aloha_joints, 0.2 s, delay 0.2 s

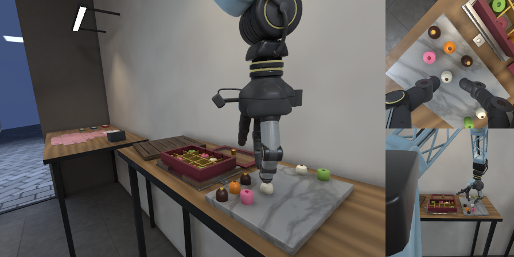R joints 55 45 14 92 -11 45 -76, 580 -507 77, 2 3 -100, 78 63 4, 33, tips 0 -29 176, 30 125 157, 0 27 178, -30 124 158. Torso joints 570. Camera 221 -690 232, 66 73 -18, 73 -68 -6
[0.956, 0.786, 0.245, 1.608, -0.192, 0.780, -1.319, 0.22, 0.000, -0.029, 0.176, 0.030, 0.125, 0.157, 0.000, 0.027, 0.178, -0.030, 0.124, 0.158, 0.570]

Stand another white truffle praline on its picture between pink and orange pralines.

[0.957, 0.802, 0.238, 1.599, -0.197, 0.761, -1.320, 0.22, 0.000, -0.029, 0.176, 0.030, 0.125, 0.157, 0.000, 0.027, 0.178, -0.030, 0.125, 0.157, 0.570]
